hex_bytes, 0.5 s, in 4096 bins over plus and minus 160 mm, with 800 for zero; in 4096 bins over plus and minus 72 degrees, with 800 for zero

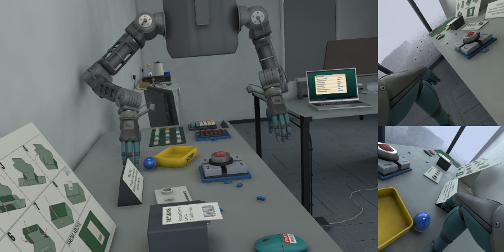R -207 352 1157, 0 100 0, 6 0 -100, 96, tips 15 -12 123, 21 106 124, 4 107 125, -13 107 122. L 290 326 1271, 0 100 0, -6 0 100, 96, tips 15 12 123, 21 -106 124, 4 -106 125, -13 -107 122. Base. Camera 391, -2 21 98, 100 8 0

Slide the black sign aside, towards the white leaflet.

8008008008008008000008008008008008008008008008008008008008008008008008008000008008008008008008008008008008008008008A080B800
